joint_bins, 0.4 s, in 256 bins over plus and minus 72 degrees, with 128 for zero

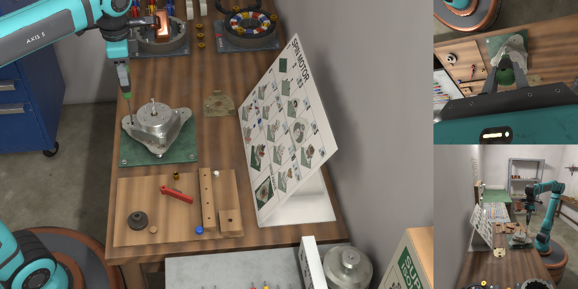R joints -17 -18 108 0 90 36, 455 123 1041, 0 0 -100, 32 95 0, 31. Camera 233 -841 1801, 30 62 -73, 89 -46 -1

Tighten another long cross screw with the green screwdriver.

128 128 128 128 128 210 50
